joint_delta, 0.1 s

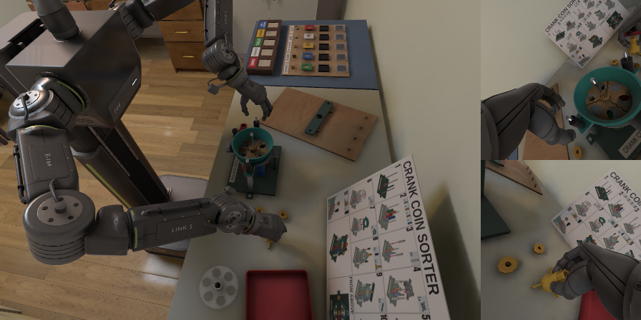R joints 93 54 -122 90 65 -28 41, 590 -282 864, 1 0 -100, 97 26 1, 14, tips 13 25 104, 20 50 105, 5 53 105, -8 36 47, -19 35 43. L joints 111 26 -117 114 60 -61 90, 509 30 993, 0 0 -100, -99 16 0, 44, tips 13 -11 104, 20 -67 106, 5 -67 105, -8 -34 56, -18 -33 50. Torso joints 727. Base. Camera 629 -543 1556, -19 57 -80, 98 19 -10

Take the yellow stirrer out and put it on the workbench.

R501501500501503500498502t500498500i500501500m501501500r500500500l500500501 L500500500500500500500501t500499500i500500500r500500499l500500500 B500500500
